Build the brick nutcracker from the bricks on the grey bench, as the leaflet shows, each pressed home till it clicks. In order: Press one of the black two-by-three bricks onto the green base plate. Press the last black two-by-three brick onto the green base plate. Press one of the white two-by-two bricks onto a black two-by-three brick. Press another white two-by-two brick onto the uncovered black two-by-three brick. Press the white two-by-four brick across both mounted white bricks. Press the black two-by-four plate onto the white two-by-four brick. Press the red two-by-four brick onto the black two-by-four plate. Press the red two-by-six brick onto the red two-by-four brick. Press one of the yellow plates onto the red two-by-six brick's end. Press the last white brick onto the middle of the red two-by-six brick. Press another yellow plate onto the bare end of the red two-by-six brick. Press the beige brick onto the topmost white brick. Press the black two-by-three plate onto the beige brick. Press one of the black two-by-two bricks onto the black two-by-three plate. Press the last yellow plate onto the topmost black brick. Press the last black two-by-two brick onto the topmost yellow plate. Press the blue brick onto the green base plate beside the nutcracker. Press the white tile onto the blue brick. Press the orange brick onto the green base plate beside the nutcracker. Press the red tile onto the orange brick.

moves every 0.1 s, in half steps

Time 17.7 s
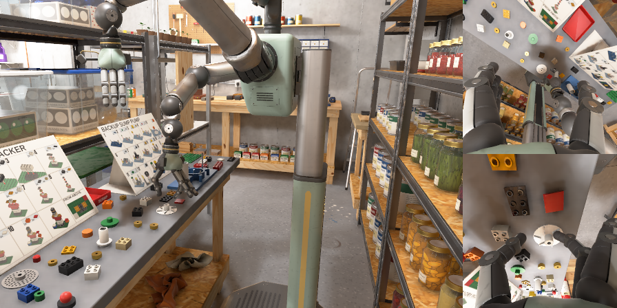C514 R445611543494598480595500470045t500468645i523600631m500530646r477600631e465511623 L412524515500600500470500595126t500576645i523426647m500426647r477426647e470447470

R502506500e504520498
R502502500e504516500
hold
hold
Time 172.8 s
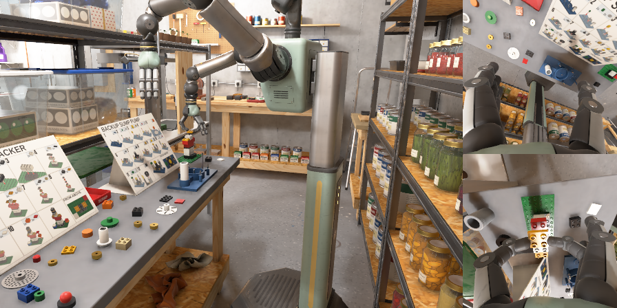C514 R447587711499600494595499470025t500476630i523579645m500519631r477578645e516484723 L427524570500600501486500599126t500576645i523426647m500426647r477426647e478447516

R506514500
R502518500
R502516500
R502514500
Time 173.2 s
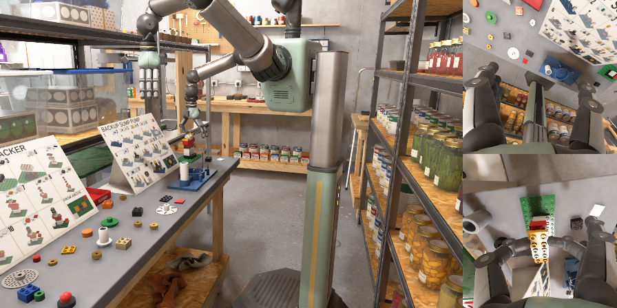C514 R447591711499600493595499470025t500476630i523579645m500519631r477578645e516486723 L427524570500600500486500599126t500576645i523426647m500426647r477426647e478447516

R502512498
R504510500
R504508500
R504506502
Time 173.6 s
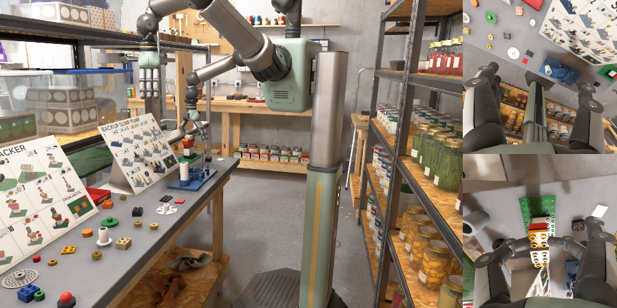C514 R447594711499600493595499470025t500476630i523579645m500519631r477578645e515488723 L427524570500600500486500599126t500576645i523426647m500426647r477426647e478447516

R504504502t500512494m500483491
R504504502m500481490
R504508502t500513493
R504514502
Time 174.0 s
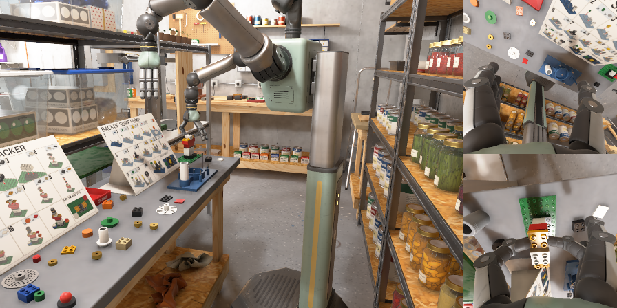C514 R447594711499600494595499470025t500476629i523579645m500519631r477578645e515489723 L427524570500600501486499599126t500576645i523426647m500426647r477426647e478447516

R506520502502500498500
R508524501
R508526501500500498500
hold
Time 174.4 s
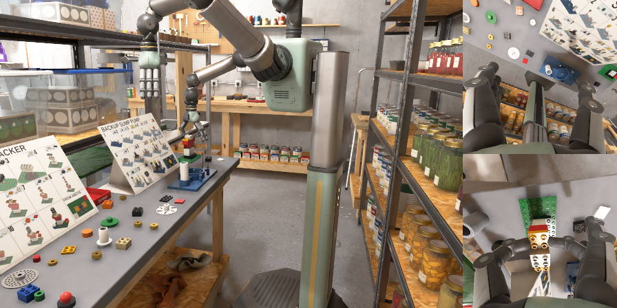C514 R447595711499600494595499470026t500476628i523579645m500520629r477578645e515490722 L427524569500600501486499599126t500576645i523426647m500426647r477426647e478447516

hold
hold
R506508502t500506498m500489496
R504496500500500500500t500500501m500499500
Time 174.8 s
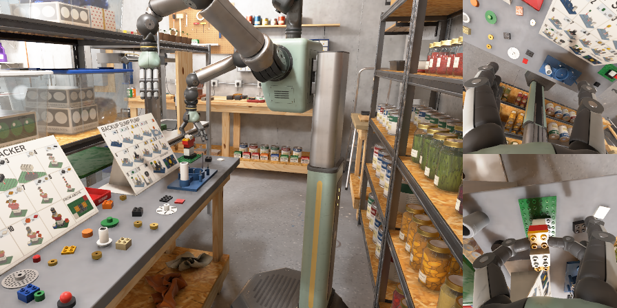C514 R447595711499600494595499470025t500476628i523579645m500519630r477578645e514490722 L427524570500600500486500599126t500576645i523426647m500426647r477426647e478447516

R504496500t500499500
R504496500m500501500
R504494502t500498500
R504492500t500498500i500503499m500503500r500503499
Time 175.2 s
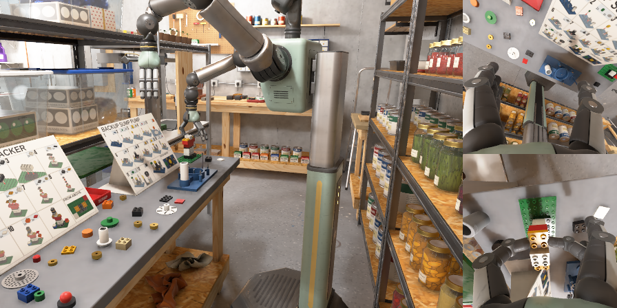C514 R447595711499600494595499470027t500475628i523579645m500520630r477578645e515489723 L427524570500600500486500599126t500576645i523426647m500426647r477426647e478447516

R504482500t500494500i500513493m500507501r500512493
R502470500500498500500i500514492m500508501r500516491
R504458498500490500500i500511493r500516490e500468494
R507452491500482500500t500501500i500508494m500501500r500513491
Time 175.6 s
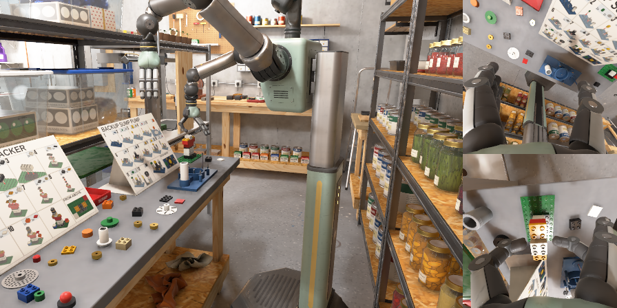C514 R447588711499600494597499475039t500470628i523593637m500527630r477595635e516484723 L427524570500600500486500599126t500576645i523426647m500426647r477426647e478447516

R513456483502472500500t500499501i500507494m500502500r500509493
R518464473504462500500i500508494
R520474469504460500500i500507494
R520480469502464500500
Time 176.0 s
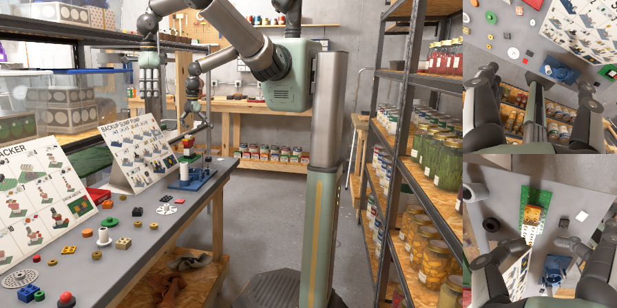C514 R450580705500600497600500502041t500470629i523601630m500528630r477602630e517476722 L427524570500600500486500599126t500576645i523426647m500426647r477426647e478447516

R518484473502470500500r500501499
R514486477502476500500
R513488481500482500500
R511490485500488500500
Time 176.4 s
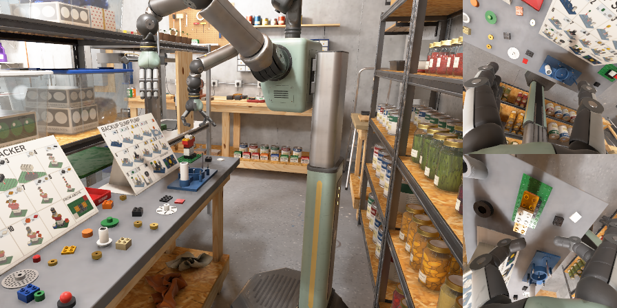C514 R453578700501600498598500519042t500469629i523602629m500529630r477602629e518473721 L427524570500600500486500599126t500576645i523426647m500426647r477426647e478447516

R509494491
R506498498500498500500
hold
hold
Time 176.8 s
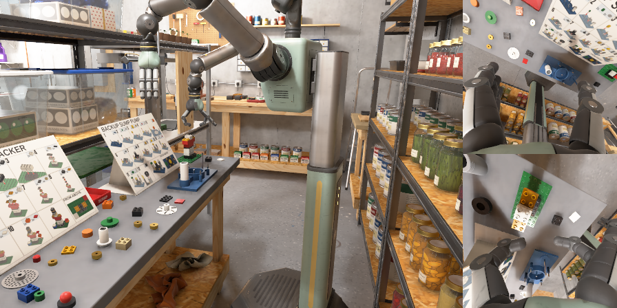C514 R453578699501600498598500521042t500469629i523602629m500529630r477602629e518472721 L427524570500600500486500599126t500576645i523426647m500426647r477426647e478447516

B500503503
B498511513
B495523528
B493535542
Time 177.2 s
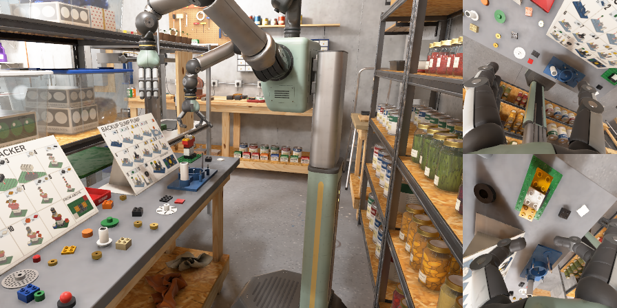C514 R447578687501600497596500527042t500469629i523602629m500529630r477603629e512472714 L428523557500600499481501598126t500576645i523426647m500426647r477426647e481447507

B491544552
B488551560
B487556565
B487555566
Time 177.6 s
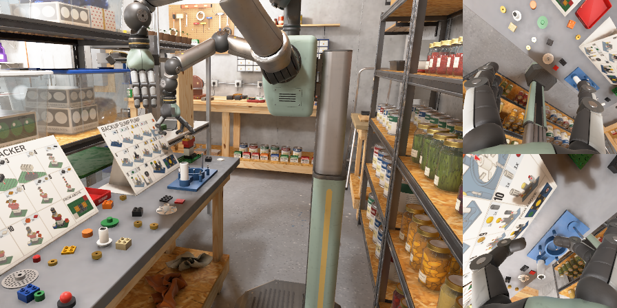C514 R430578636501600499590500544042t500469629i523602629m500529630r477603629e490472679 L436524504500600501462499593126t500576645i523426647m500426647r477426647e496447470

B488553564
R504498506 B489548558
B491541549
B493531538
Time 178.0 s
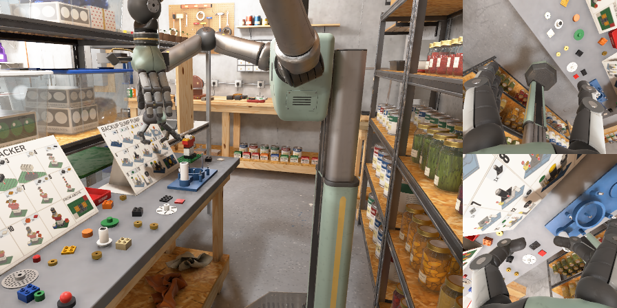C514 R424577591501600499581499559042t500469629i523602629m500529630r477603629e475472642 L451524462500600501448499585126t500576645i523426647m500426647r477426647e518447437

B496520525
B499508511
B502507509
B504516518
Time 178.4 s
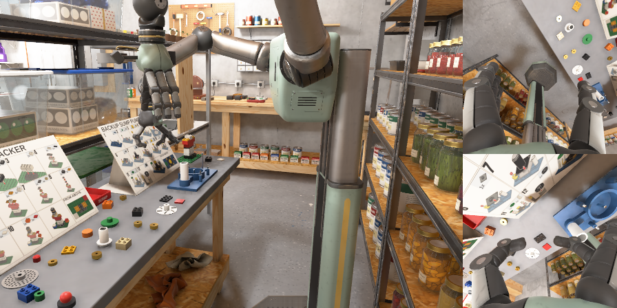C514 R422578582501600498578500562042t500469629i523603629m500529630r477603629e471472630 L456523454500600500444500583126t500576645i523426647m500426647r477426647e524447428

B507528532
B509539544
B510549554
B511555560
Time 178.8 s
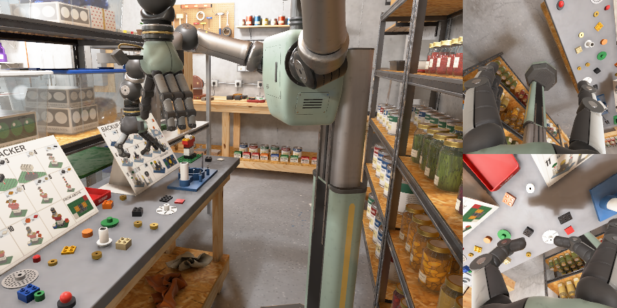C514 R416578539502600499568500573042t500469629i523603629m500529630r477603629e459472600 L468524418500600501432500574126t500576645i523426647m500426647r477426647e538447407

B511556563
B511555564
B510552560
B509547554
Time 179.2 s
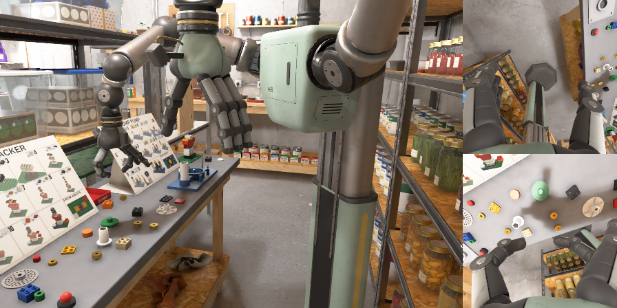C514 R418577487502600499553500585042t500469629i523603629m500529630r477603629e448472554 L492524377500600501420499560126t500576645i523426647m500426647r477426647e563447379

B508538544
B507529534
B504518521
hold
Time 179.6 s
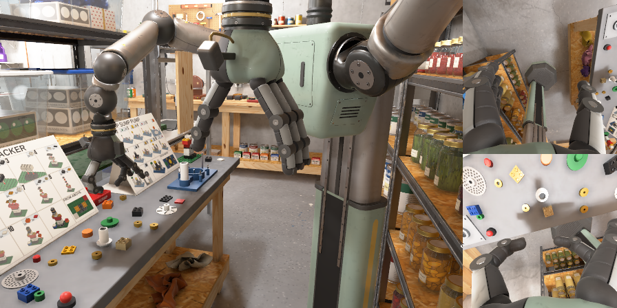C514 R423577462502600500546499589042t500469629i523603629m500529630r477603629e446472528 L506524359500600501415499552126t500576645i523426647m500426647r477426647e579447366

hold
hold
hold
hold
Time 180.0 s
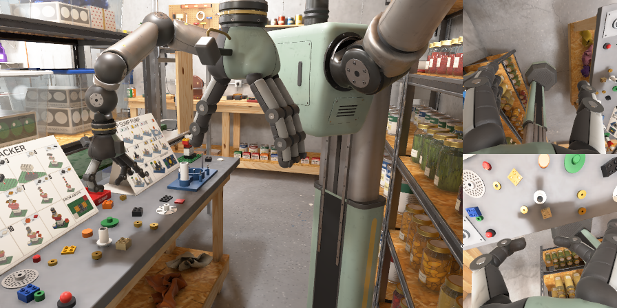C514 R422578464502600499546500589042t500469629i523603629m500529630r477603629e446472528 L505523362500600500415500553126t500576645i523426647m500426647r477426647e579447366

hold
hold
hold
hold
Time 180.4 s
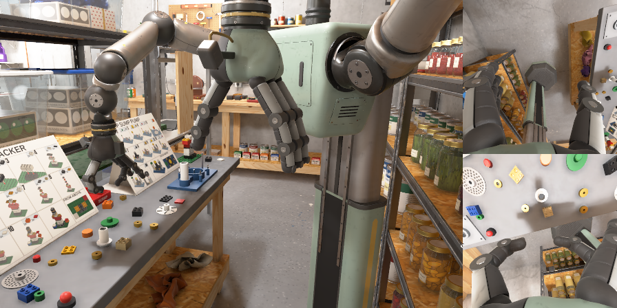C514 R423577463502600500546500589042t500469629i523603629m500529630r477603629e446472527 L505524360500600501415499552126t500576645i523426647m500426647r477426647e579447366

hold
R504514506500498500500
R508530505500494500500
R511546511500490500500
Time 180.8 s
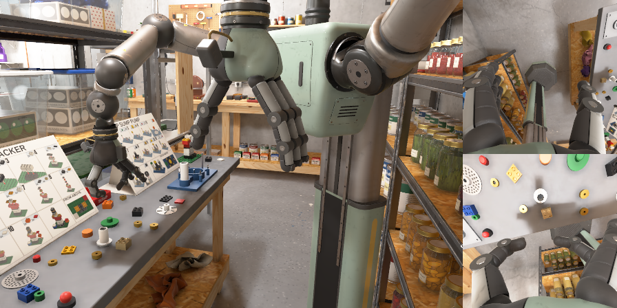C514 R423582464502600499543500590042t500469629i523603629m500529630r477603629e446474527 L505524361500600500415500552126t500576645i523426647m500426647r477426647e579447366

R511558515500488502500e490540503
R513570517500484502500e488554503
R513576519500480502500e490554501
R513574517500480502500
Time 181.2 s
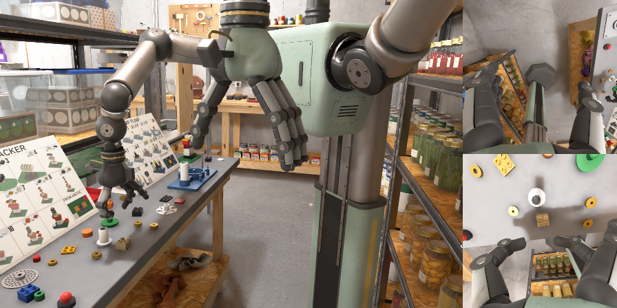C514 R426598468501600500531500595042t500469629i523603629m500529630r477603629e444484528 L505524361500600500415500552126t500576645i523426647m500426647r477426647e579447366

R511568513500484502500
R509556509498488502500e498542496
R507544508498492500500e496544504
R502530506500496500500e498534498
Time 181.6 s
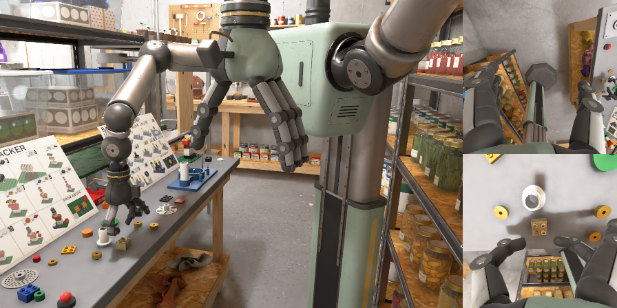C514 R427610469501600500523500597042t500469629i523603629m500529630r477603629e443493528 L505524360500600501415500552126t500576645i523426647m500426647r477426647e579447366

R500518504e502522494
R502510502e500512494
R502504502 L502498502
hold
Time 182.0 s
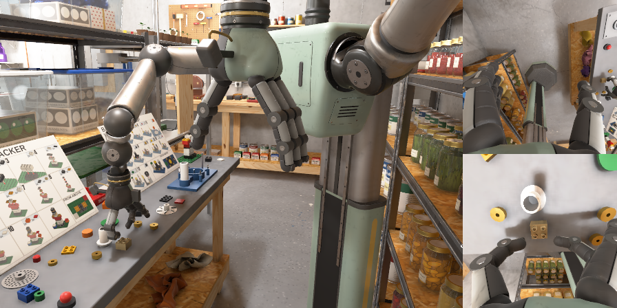C514 R427612469500600500523500597042t500469629i523603629m500529630r477603629e443495527 L505524360500600500415500552126t500576645i523426647m500426647r477426647e579447366

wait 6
R502498500
hold
hold
hold
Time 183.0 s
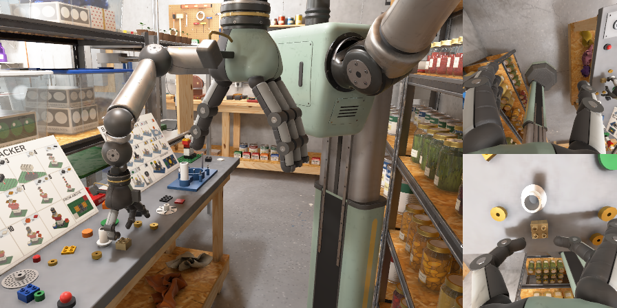C514 R427612469500600500523500597042t500469629i523603629m500529630r477603629e443495527 L505524360500600500415500552126t500576645i523426647m500426647r477426647e579447366

R500506502
R500514500
R500522500
R500524500t500503500m500498500
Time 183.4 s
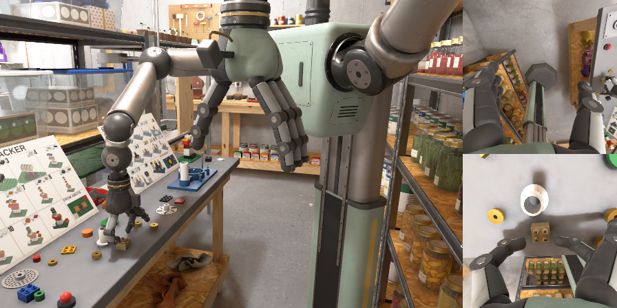C514 R427616468500600500523500597042t500469629i523603629m500529630r477603629e443497526 L505524360500600500415500552126t500576645i523426647m500426647r477426647e579447366

R500522502t500506500m500495500
R502516502t500509500m500492500
R502508502t500505500m500496500
R500504504t500501499i500499501m500497499r500499501
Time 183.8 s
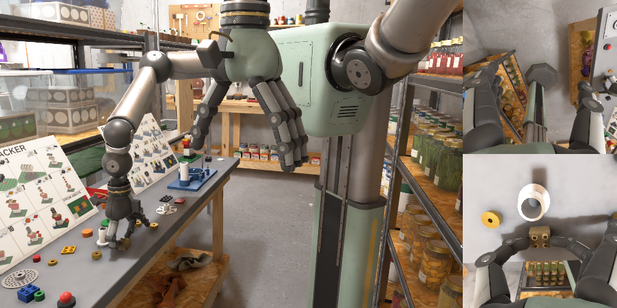C514 R427619468500600500523500597029t500476629i523603629m500523630r477603629e443500525 L505524360500600500415500552126t500576645i523426647m500426647r477426647e579447366

Rt500497499i500501500m500499500r500500499
Rt500501500m500496501
Rt500503500m500496501r500501499
Rt500505500m500496500
Rt500502499m500497498
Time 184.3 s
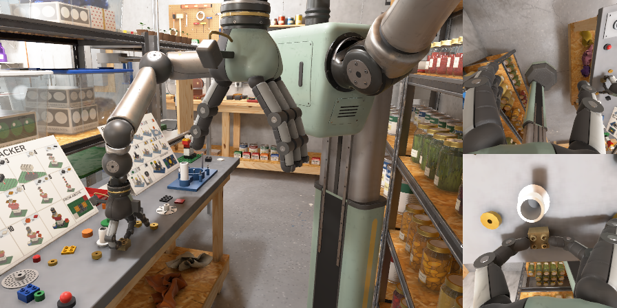C514 R427619468500600500523500597026t500476629i523602630m500520631r477603628e443500525 L505524360500600500415500552126t500576645i523426647m500426647r477426647e579447366

R502500502t500503498i500498501m500494497r500497503
R502498502i500497503r500495505
R502484502i500497503r500494505
R502468504498502500500t500503499i500499501r500494504
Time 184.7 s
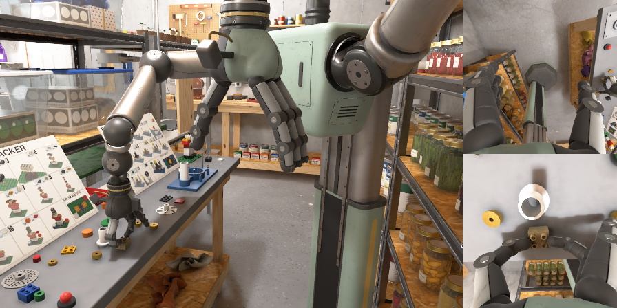C514 R427617468500600500523500597025t500476629i523598633m500519630r477598633e443500525 L505524360500600501415500552126t500576645i523426647m500426647r477426647e579447366

R505454510498506500500
R510446523500512500500t500505498i500498501m500493497r500494504
R513440545500522500500i500497502m500492497r500496503
R515436567500534500500
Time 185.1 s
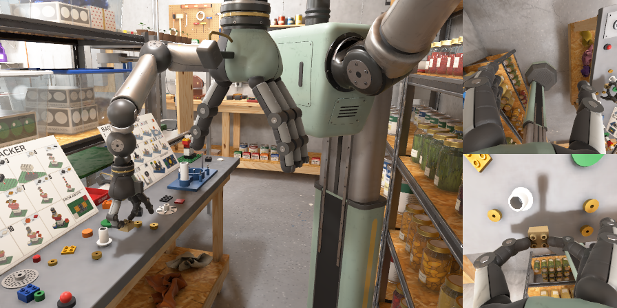C514 R429605475499600499536501593025t500476629i523595635m500519630r477592637e442492534 L505524360500600501415499552126t500576645i523426647m500426647r477426647e579447366

R512434585500546500500t500507497i500494504m500490496r500495503
R505430594500554500500i500493504r500494504e505464600
R497428596500562498500t500508497i500493504m500489495r500494504e513464597
R491428595500564498500t500509496i500493504m500488494r500494503e521466595
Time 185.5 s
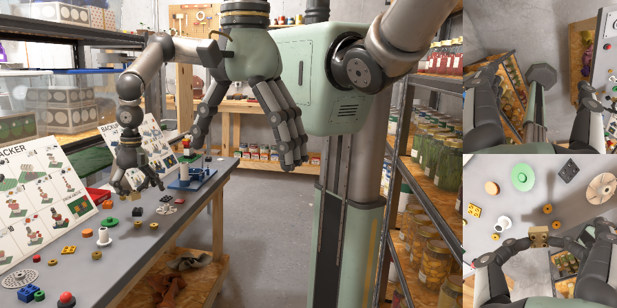C514 R429590495499600499572501570025t500477629i523588640m500519631r477586641e443484557 L505524361500600501415500552126t500576645i523426647m500426647r477426647e579447366

R487430593500566500500i500494504m500487494r500493503
R480430592502568500500i500494503r500494503
R476432590502566498500i500493503r500496502
R472432586500566498500e533478566
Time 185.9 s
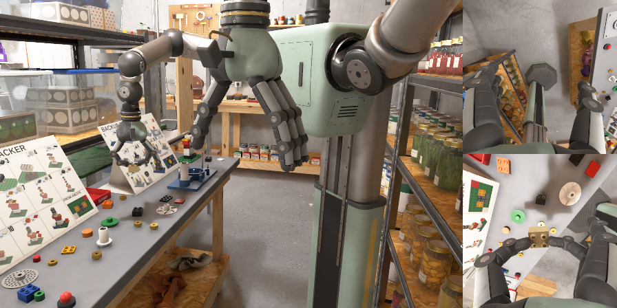C514 R424575515499600500597501526025t500477629i523580644m500519631r477580644e449479577 L505524361500600500415500552126t500576645i523426647m500426647r477426647e579447366

R468432584500564500500e534466552
R464432583502562500500e531470542
R461436577502554500500e526474530
R459440571500548500500e521472519
